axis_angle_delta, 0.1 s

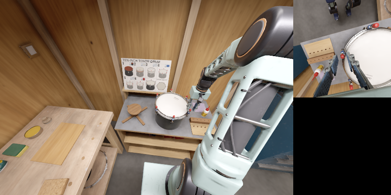R 471 -129 254, 0 0 -100, 0 100 0, 31. Base. Camera 1 144 809, 70 7 -71, 11 -99 0

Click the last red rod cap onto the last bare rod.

position: 0.0 0.1 0.4; rotation: -0.81 -0.59 -0.07 0.1
base: 0.0 0.0 0.0
